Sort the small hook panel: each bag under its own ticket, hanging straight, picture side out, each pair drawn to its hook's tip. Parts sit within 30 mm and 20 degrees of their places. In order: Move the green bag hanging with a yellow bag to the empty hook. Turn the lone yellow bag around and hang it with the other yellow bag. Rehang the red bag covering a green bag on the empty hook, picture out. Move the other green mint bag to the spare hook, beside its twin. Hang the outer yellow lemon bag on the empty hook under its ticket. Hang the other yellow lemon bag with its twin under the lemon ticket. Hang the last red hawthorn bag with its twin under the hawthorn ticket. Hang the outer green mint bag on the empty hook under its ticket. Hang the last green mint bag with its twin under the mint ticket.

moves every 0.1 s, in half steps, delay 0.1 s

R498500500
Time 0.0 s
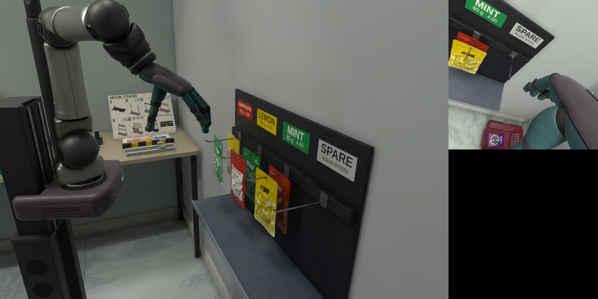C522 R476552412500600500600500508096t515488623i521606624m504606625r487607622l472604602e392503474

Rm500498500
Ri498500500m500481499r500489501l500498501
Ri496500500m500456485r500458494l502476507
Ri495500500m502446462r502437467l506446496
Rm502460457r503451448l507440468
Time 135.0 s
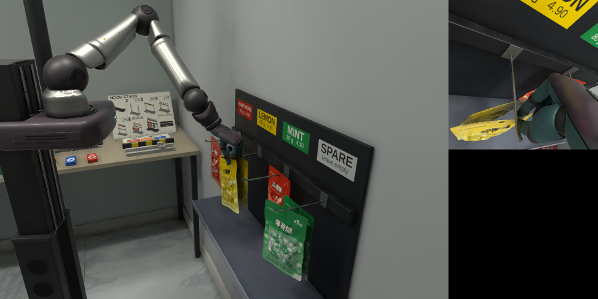C522 R507610499500600500599500489000t513539624i516554626m507544570r491540562l478540556e432499544

R484508490498476498500e504538516
R484508490500476500500e508534512
R486506490500476500500
R488504492500478500500
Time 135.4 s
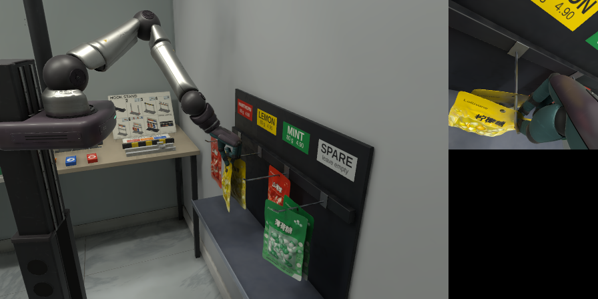C522 R505611498500600499600500500000t513539624i516554626m507544570r491540562l478540556e433503545

R490504492500484500500
R492502494500490498500t501502499i501495498m500500501l501499501
Rt501499499i500501499m500500503r500500502l500500501
R496498498t500496500i499505499m500500504l500500502
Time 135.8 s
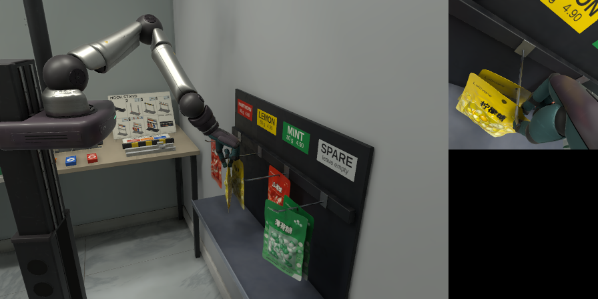C522 R504611497500600499600500510000t514538625i516554626m507544570r491540562l479540557e435506546

R498496498t500496500i499506499l500500502
Ri499505500r500500502
hold
R498496498
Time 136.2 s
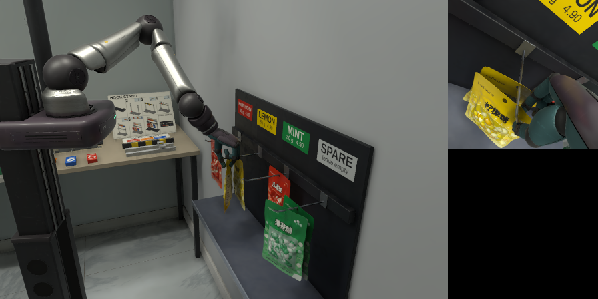C522 R504611497501600500599499511003t515534624i516560625m507544574r491540565l479540559e434506546

R498494498
R498482498
R498470496t500497500i499503500
R498452496502498498500e486458490
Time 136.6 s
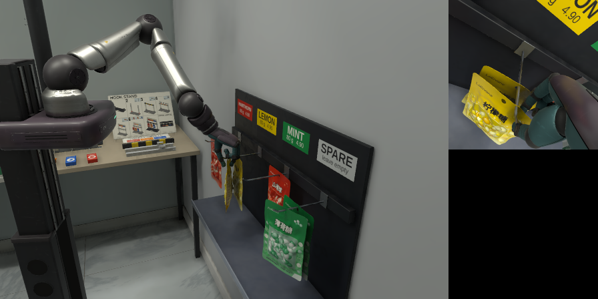C522 R504610497501600499599499511003t515534624i516560625m507544574r491540566l479540559e434504545

R496442496502494496500t500497500e480456492
R492446496504486488500i500501500
R490458496506480480500i500501500
R488468494508474474500
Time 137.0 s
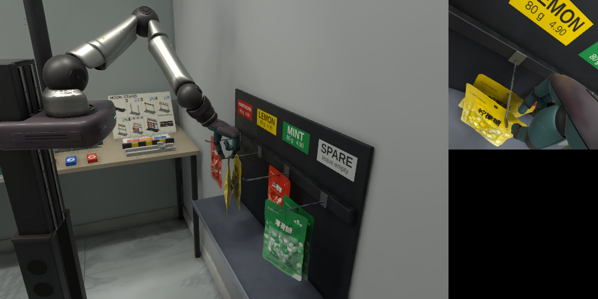C522 R503601497504600501599496515008t515530624i515562625m507544574r491540566l479540559e431499544

R490472494508472472500
R490476492506472472500
R492478492506476476500
R492486494504482482500
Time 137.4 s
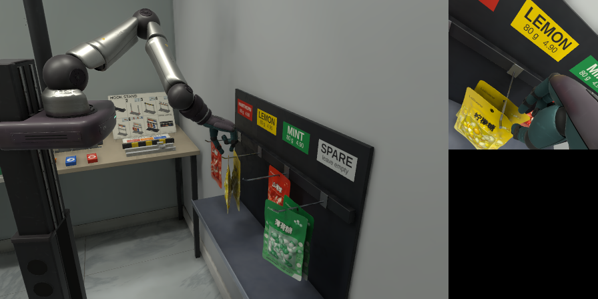C522 R502597496518598506594481529008t515530624i515563625m507544574r491540566l479540559e434503545

R494490496504488488500e514518498
hold
hold
hold
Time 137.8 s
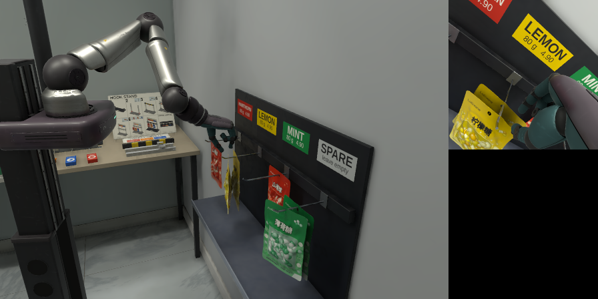C522 R502596496524597509590474535008t515530624i515563625m507544574r491540566l479540559e435504545

R498498496
hold
R498498498500500498500
R498498498
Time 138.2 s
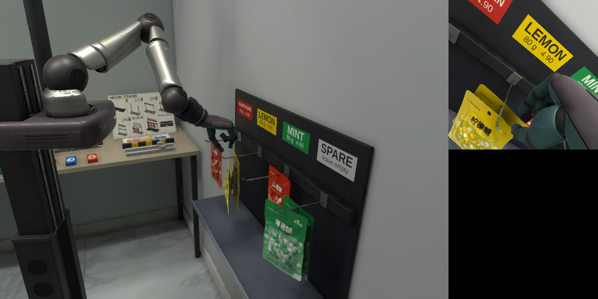C522 R502596496525597509590474535008t515530624i515563625m507544574r491540566l479540559e436505544

hold
hold
R498500496504500504500
R500502494506500508500
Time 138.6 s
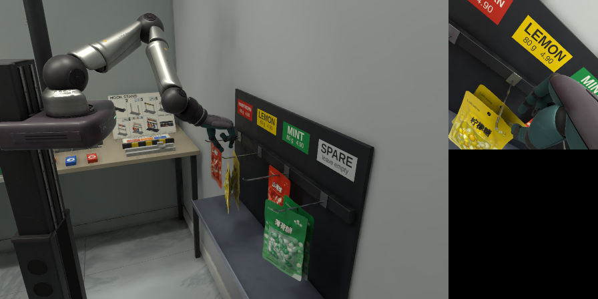C522 R502595496525596509590473535008t515530624i515563625m507544574r491540566l479540559e436505545

R502504492512500512500
R504506490516500518500
R506508488522500522500
R508508486524500528500
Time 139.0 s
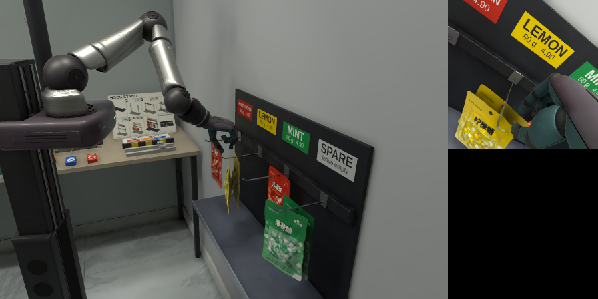C522 R502597496518597515592477533008t515530624i515563625m507544574r491540566l479540559e439503541

R508510484526500530500
R508510484526500530500e553498447
R508512484526502530500e551504447
R508512484528502530500e551510447
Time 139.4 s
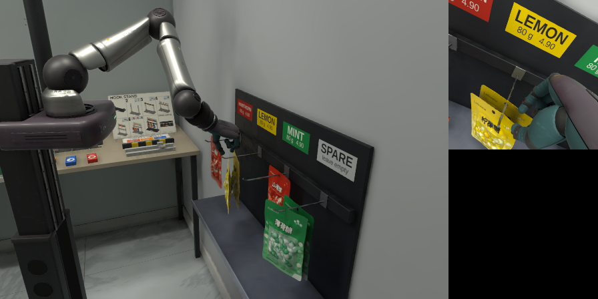C522 R504599494501595531595489530008t515530624i515563625m507544574r491540566l479540559e450502531

R508512484528502530500
R508512486526500530500
R506514490524500526500
R504520496520500522500
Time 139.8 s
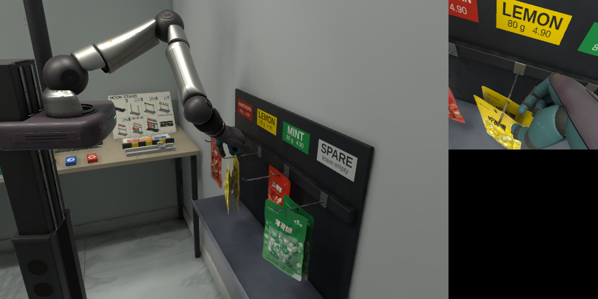C522 R505601493486588545596500529008t515530624i515563625m507544574r491540566l479540559e457504522

R498530508514500514500
R494536518
R494540524
R496538526
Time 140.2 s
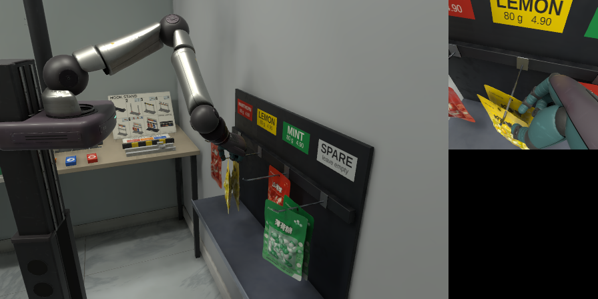C522 R504605494481585550596504529008t515530624i515563625m507544574r491540566l479540559e460506519

R498534524e500526516
R498528518
R498518510
R496510504
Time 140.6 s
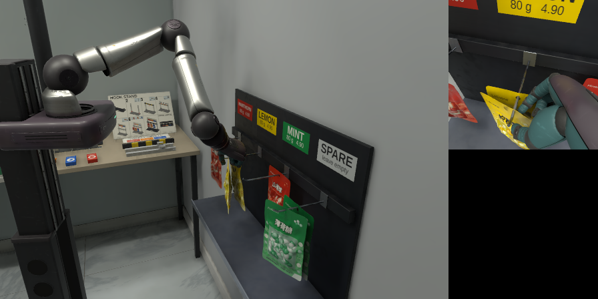C522 R504610498481585550596504529008t515530624i515563625m507544574r491540566l479540559e460510521

Rm499499501
Rt500505500i500496500
hold
Ri500495500
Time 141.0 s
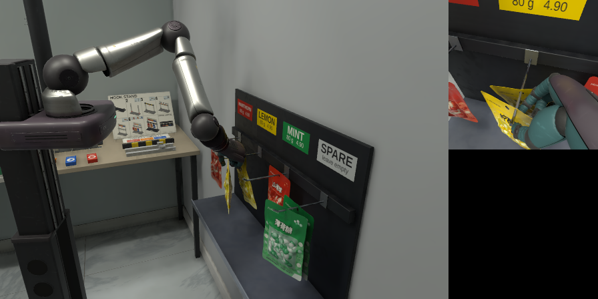C522 R504611499481585550596504529003t515534624i516560625m506543575r491540566l479540559e460511522

Rt500504500i500495500
Rt500504500i500495500
Rt500504500i500495500
Rt500504500i501495500
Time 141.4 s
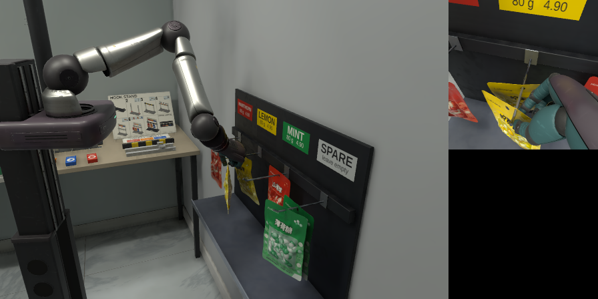C522 R504611499481585550596504529000t515538624i516555626m506543575r491540566l479540559e460511522

Rt500504500i501494499
Rt500505500i501493498
Rt501508499
Rt502507498i501496499m501500499
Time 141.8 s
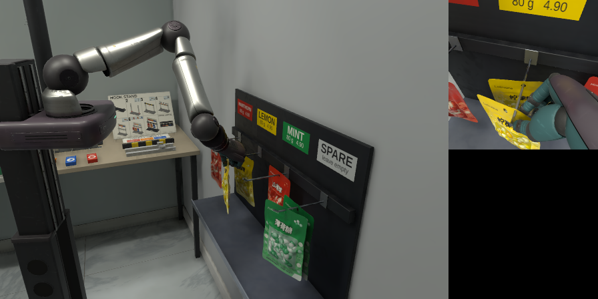C522 R504611499481585550596504529000t512537626i517552626m506543575r491540566l479540559e460511522

Rt503508498i501495499m501500498r499500498l500500499
Rm500500497l500500498
Rm500500497r500500497
Rt504507498
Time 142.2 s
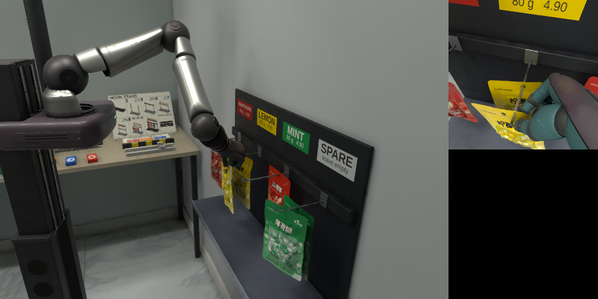C522 R504611499481585550596504529000t511538625i517552626m506543572r490540564l478540558e460511522

Rm500500498l501500499
Rr500501499
hold
hold
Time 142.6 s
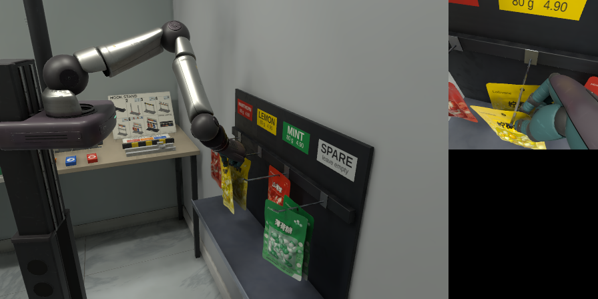C522 R504611499481585550596504529000t511538625i517552626m506543570r490541562l479540556e460511522

hold
hold
hold
hold
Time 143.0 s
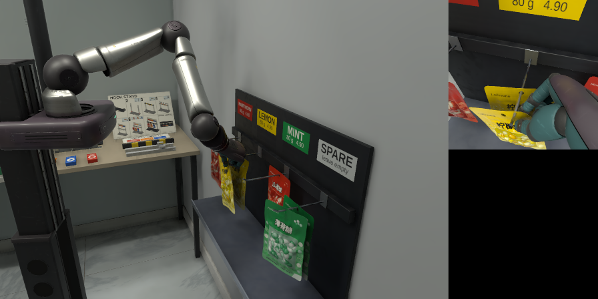C522 R504611499481585550596504529000t511538625i517552626m506543570r490541562l479540556e460511522

hold
hold
hold
hold
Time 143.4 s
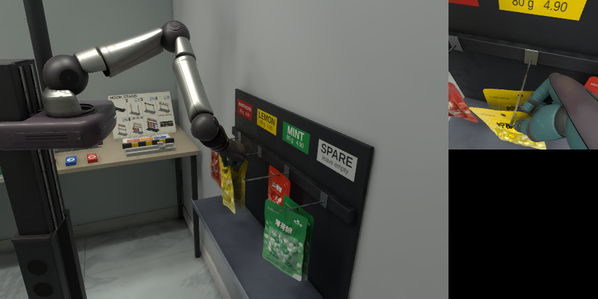C522 R504611499481585550596504529000t511538625i517552626m506543570r490541562l479540556e460511522

hold
hold
hold
hold
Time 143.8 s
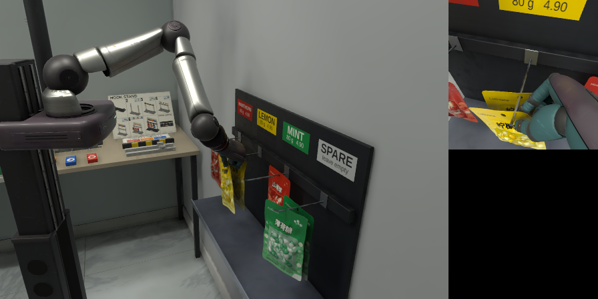C522 R504611499481585550596504529000t511538625i517552626m506543570r490541562l479540556e460511522

hold
hold
hold
hold
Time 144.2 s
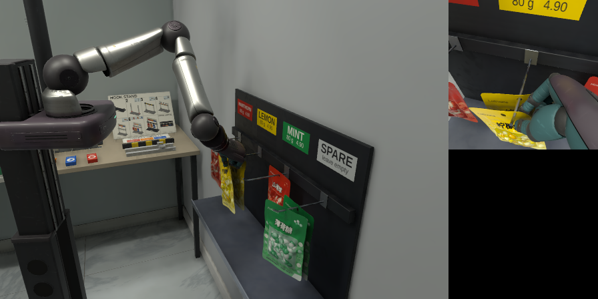C522 R504611499481585550596504529000t512538625i517552626m506543570r490541562l479540556e460511522

hold
hold
hold
hold
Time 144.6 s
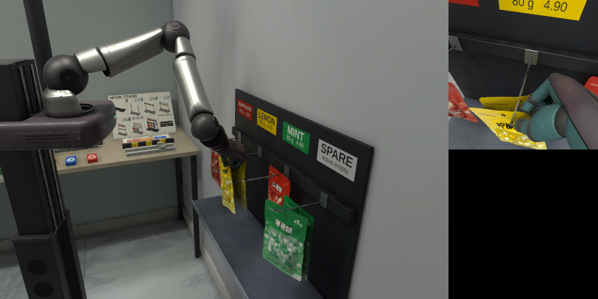C522 R504611499481585550596504529000t512538625i517552626m506543570r490541562l479540556e460511522

hold
hold
hold
hold
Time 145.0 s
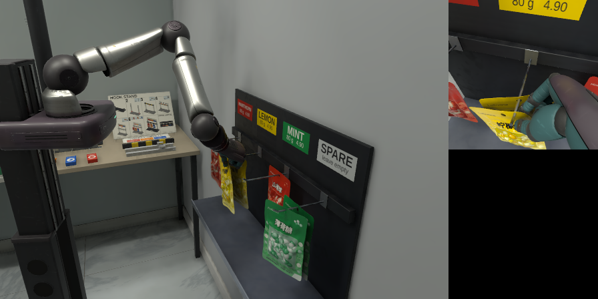C522 R504611499481585550596504529000t512538625i517552626m506543570r490541562l479540556e460511522

R490498494
R482498492498500502500
R476496488
R474492488
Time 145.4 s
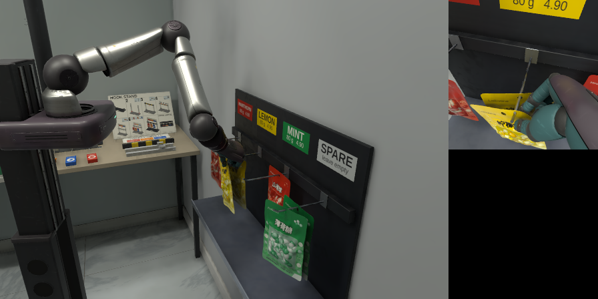C522 R503611498481585549596505529000t512538625i517553626m506543570r490541562l479540556e460510522

R472488488500500500500
R472486488
R468486486
R466484483
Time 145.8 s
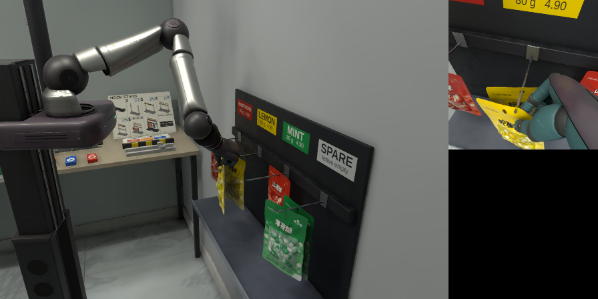C522 R498609497481585549596505529000t511538625i517553626m506543570r490541562l479540556e459508522

R466480479498498498500
R472474472494494494500e494490504
R480470468490490490500
R483468466486488488500
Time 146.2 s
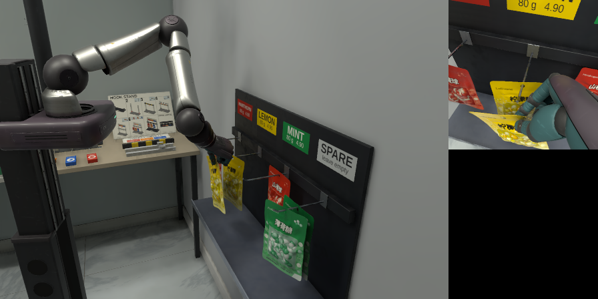C522 R494607494481586547595504530000t510538625i517552626m506543570r490541562l479540556e459507522

R490472470488490490500
R492476476490492492500
hold
hold
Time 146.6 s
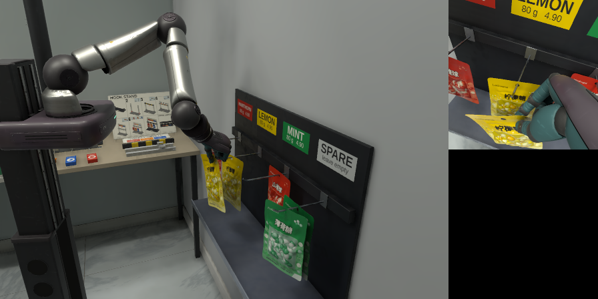C522 R493603489484590540594501535000t509538625i517551626m506543570r490541562l479540556e458505522

hold
hold
hold
hold
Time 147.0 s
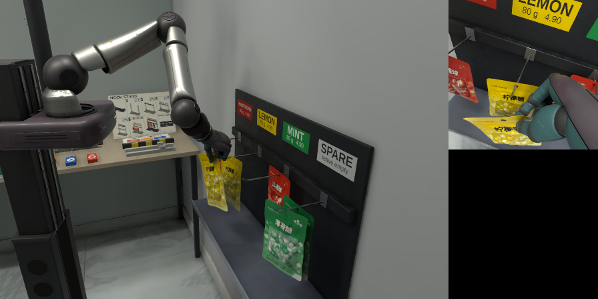C522 R492602489484590540593501536000t509538625i517551625m506543570r490541562l479540556e457504523

hold
hold
hold
hold
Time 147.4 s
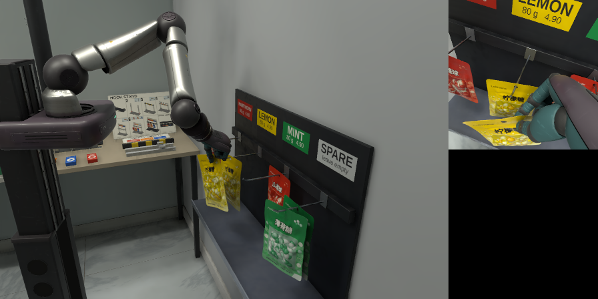C522 R492602489484590540593501536000t508538625i517550625m506543570r490541562l479540556e457504522

R498498496500500498500
hold
hold
R498498498500500500500
